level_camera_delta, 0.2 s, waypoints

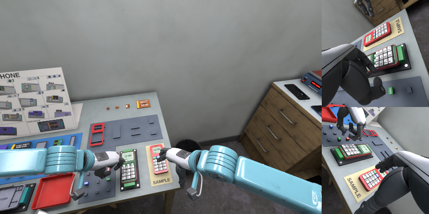R 34 547 229, -17 98 -7, -63 -6 77, 96, tips 15 -12 123, 21 106 124, 4 106 125. L -181 587 244, -6 100 0, -77 -4 -63, 4, tips 17 -33 107, 18 -61 108, 6 -44 74. Base. Camera 1455, 0 71 71, 100 0 0

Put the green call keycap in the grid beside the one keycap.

R500501501 L484506492499536495501t500499500i500500500m500500500 B500500500
